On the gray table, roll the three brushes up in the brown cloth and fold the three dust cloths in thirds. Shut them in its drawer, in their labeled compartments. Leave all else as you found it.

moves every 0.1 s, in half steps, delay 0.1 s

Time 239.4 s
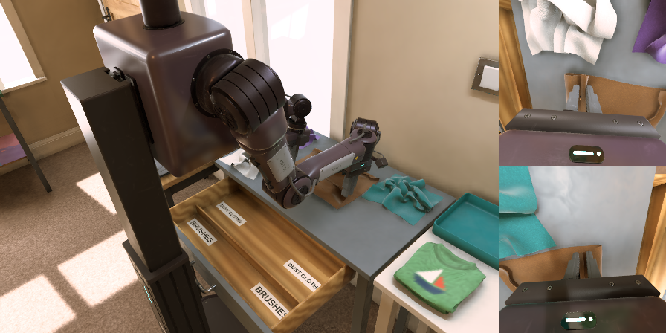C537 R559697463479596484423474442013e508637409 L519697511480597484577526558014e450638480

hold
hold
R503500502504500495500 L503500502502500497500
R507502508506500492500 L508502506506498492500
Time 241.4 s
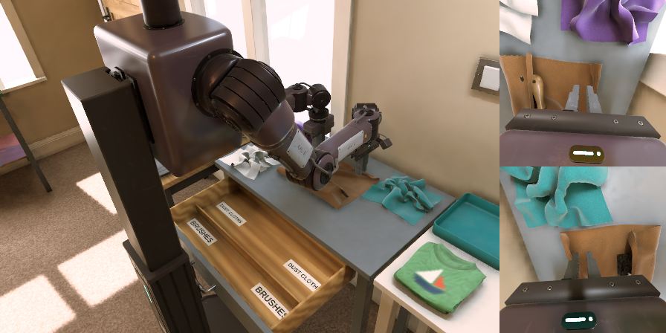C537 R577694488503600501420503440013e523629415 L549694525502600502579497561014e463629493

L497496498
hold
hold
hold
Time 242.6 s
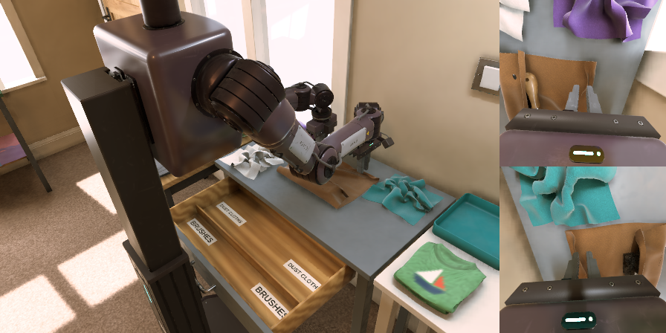C537 R579695489502600502420503440013e524627416 L551694526502600502579497561019e465628494

R505504504 L503504502
R504504505 L503504502499502502500
R503504502499500502500 L503506502
R503504502 L503506502
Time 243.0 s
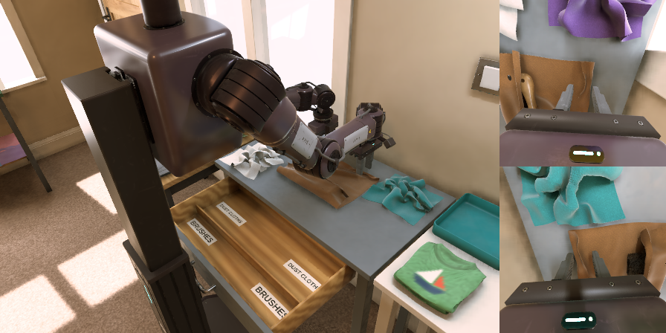C537 R580696490501600501420501440035e527624419 L552696527501600501580499560036e468625495

R505504504 L503506502499500502500
R505504504500500503500 L502504501
R504506501 L502504501
R503506500500500500500 L500508500
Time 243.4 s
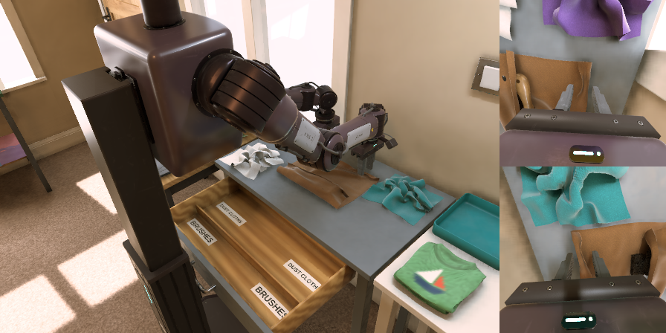C537 R582698492499600501420500440035e529622421 L553698528500600500580500560036e470623496

R497508498 L498508499
R497508498 L497506498
R497508498 L496508499
R497508498 L496508499
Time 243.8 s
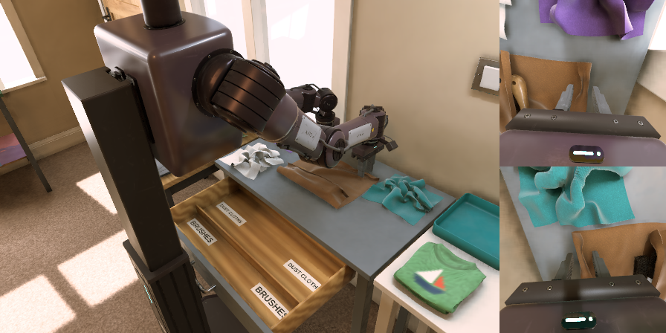C537 R582700492500600500420500440035e530620422 L553700528500600500580500560036e471622497

R497508498 L497508498
R497508498 L497510498
R497508498 L497508498
L497504498
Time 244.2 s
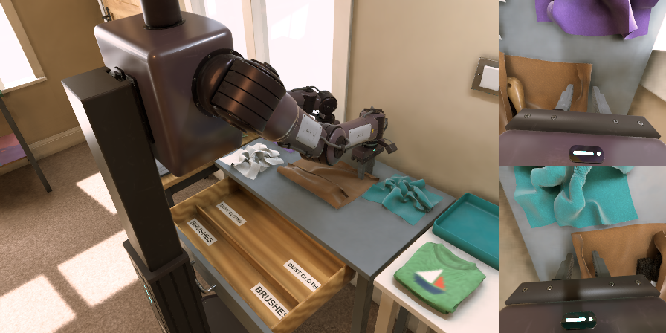C537 R582703492499600500420500440035e531619423 L553703528500600500580500560036e472621497

hold
hold
R496498495
hold
hold
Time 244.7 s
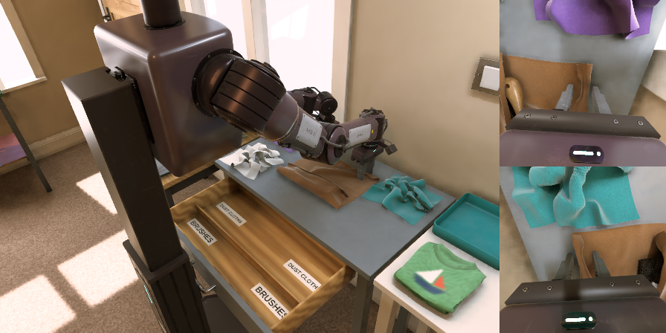C537 R582703492500600500420500440035e530619423 L553703528500600500580500560036e472620497

R497496498
R495494496 L494496498
hold
hold
hold
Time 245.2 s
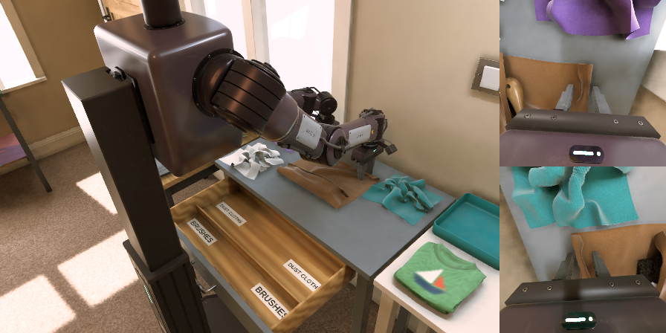C537 R582703491500600500420500440035e530620423 L553703528500600500580500560036e472621497

R500500500 L499498502
R502502504 L500498503499500502500
hold
R498498499
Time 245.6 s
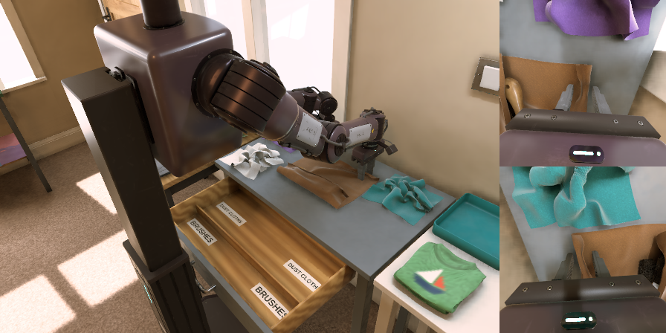C537 R582704492500600500420500440035e531618424 L553703528500600500580500560036e473619498

L497496498
hold
hold
hold
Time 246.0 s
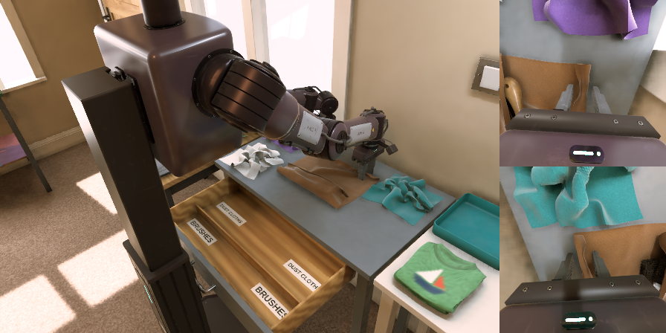C537 R583704492500600500420500440035e531617425 L554703528499600500580501560036e474619498

hold
hold
R495496496498500499496 L494496498501500498496
hold
hold
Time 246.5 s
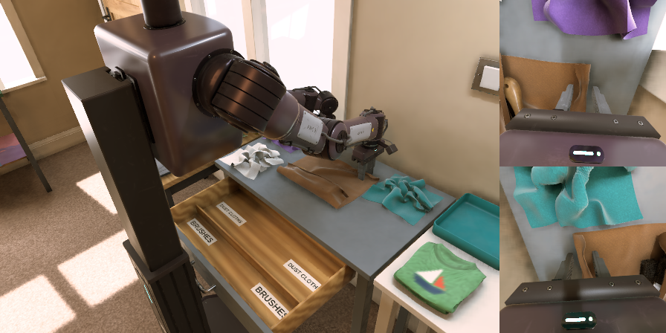C537 R583704492500600500420500440035e531617425 L554703529500600500580500560036e473619498

L497498498
R497496498500500500496 L497498498500500500496
hold
R495496496500500500496 L497496498500500500496
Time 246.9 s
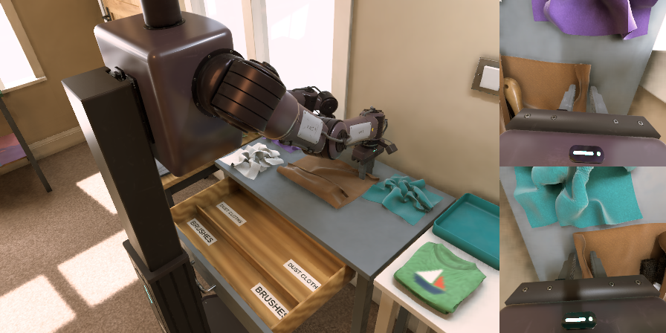C537 R583704493500600499420500440027e532617425 L554703529500600500580500560028e473619498

hold
R496496495500500500496 L497496498500500500496
R498496496
R498496496503500500496 L496498499500500500496
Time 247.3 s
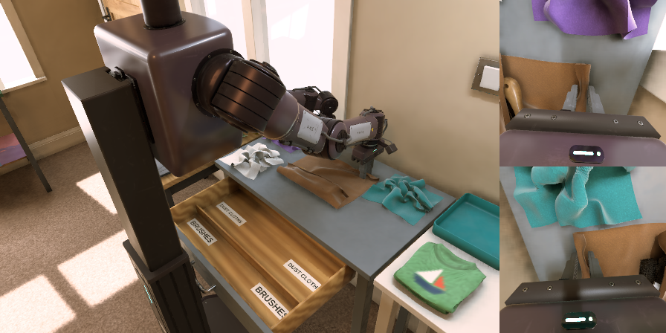C537 R583704492500600499420499440019e532617425 L554703528500600500580500560020e473619498

hold
R495498496500500500496 L495496496500500500496
hold
R497496498500500500497 L496496499498500499497
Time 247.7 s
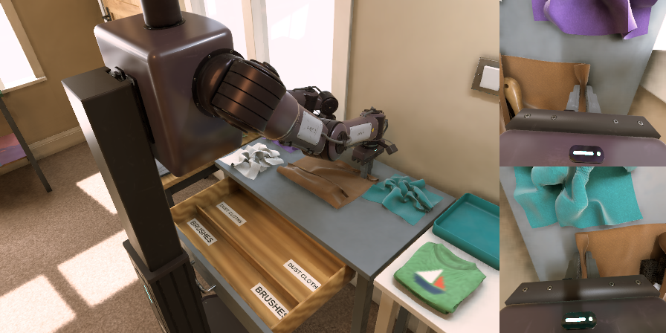C537 R583704492500600500420500440011e531617424 L554703528500600500580500560012e473619498

hold
R495496496500500500497 L496498499500500500497
hold
hold
